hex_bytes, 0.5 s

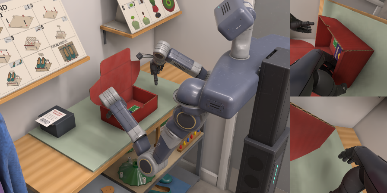R 46 927 1655, 0 100 0, -12 0 99, 93, tips 15 -8 124, 21 101 125, 4 101 125, -13 101 122, -28 101 104. L -153 961 1373, -46 81 35, -68 -7 -73, 29, tips 15 -25 124, 21 -69 125, 4 -69 125, -12 -69 122, -28 -71 109. Base. Camera 1033, 0 53 85, 100 0 0

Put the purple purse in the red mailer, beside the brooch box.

80080080080080080006B800800800800800800800800800800800800800800800800800800800800800DFF8027CA8008008528018008558018008537FE7FE857801800800800
